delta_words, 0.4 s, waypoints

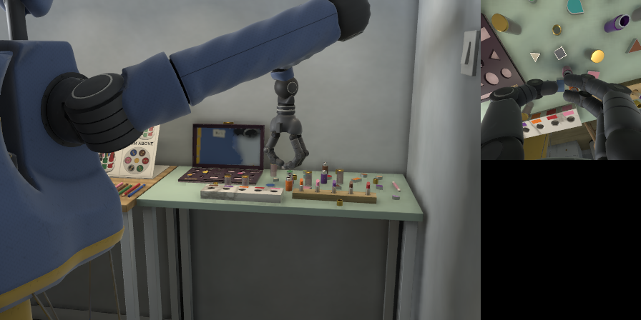R 143 391 1511, -1 100 -1, 82 0 -57, 8, tips 0 -16 158, 15 14 160, -15 15 160. Base. Camera 459, 0 24 97, 100 1 0

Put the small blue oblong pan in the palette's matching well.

R left 87 away 53 cw 26 close 8t500503499i500498499m500497498 B500500500
